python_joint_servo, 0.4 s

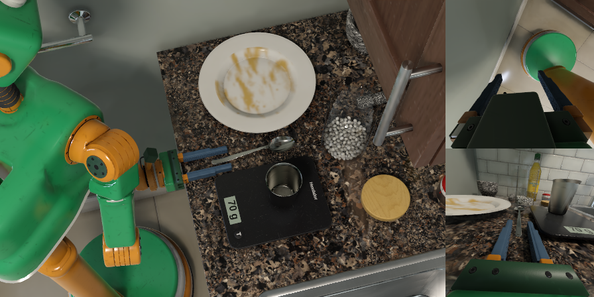R joints -30 14 -37 99 82 87 112, 267 -262 919, 71 -71 -2, -71 -71 1, 32. L joints -17 5 -11 36 0 -13 0, 86 190 576, 9 0 -100, -21 -98 -2, 80. Torso joints 858. Camera -172 -614 2149, 34 27 -90, 53 -85 -6
right.servo_j([-0.529, 0.250, -0.645, 1.737, 1.424, 1.511, 1.954])
right.gripper.move(0.032)
left.servo_j([-0.302, 0.081, -0.200, 0.625, 0.000, -0.224, 0.000])
left.gripper.move(0.080)
torso.move(0.858)

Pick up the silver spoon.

right.servo_j([-0.537, 0.252, -0.643, 1.755, 1.430, 1.506, 1.931])
right.gripper.move(0.000)
left.servo_j([-0.310, 0.080, -0.196, 0.642, -0.005, -0.233, 0.001])
torso.move(0.857)
